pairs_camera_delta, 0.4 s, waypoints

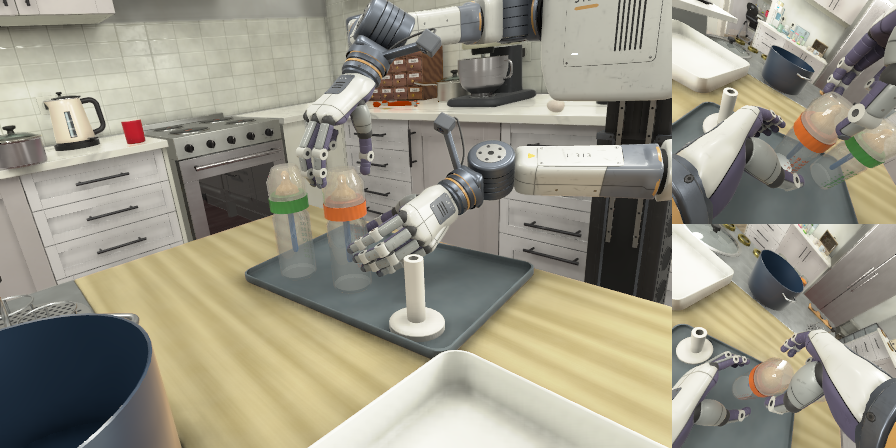R 9 -76 649, 4 94 33, -76 25 -60, 76, tips 15 1 124, 24 92 125, 7 92 125, -10 40 66, -22 39 59. L 45 20 678, -81 41 42, 28 -35 89, 82, tips 15 2 124, 21 -95 125, 4 -95 125, -13 -96 122, -28 -97 106. Camera 337, -10 -94 -33

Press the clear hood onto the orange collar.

R: position x=-6 y=-56 z=-20 rotation rx=+0.1 ry=+0.0 rz=+0.0 grip=-1 thumb thumb_x=+0 thumb_y=+0 thumb_z=+0 index index_x=+0 index_y=+0 index_z=+0 middle middle_x=+0 middle_y=+0 middle_z=+0 ring ring_x=+0 ring_y=+0 ring_z=+0 little little_x=+0 little_y=+0 little_z=+0 | L: position x=+46 y=-24 z=-24 rotation rx=+0.0 ry=+0.1 rz=+0.1 grip=-1 thumb thumb_x=+0 thumb_y=+0 thumb_z=+0 index index_x=+0 index_y=+0 index_z=+0 middle middle_x=+0 middle_y=+0 middle_z=+0 ring ring_x=+0 ring_y=+0 ring_z=+0 little little_x=+0 little_y=+0 little_z=+1
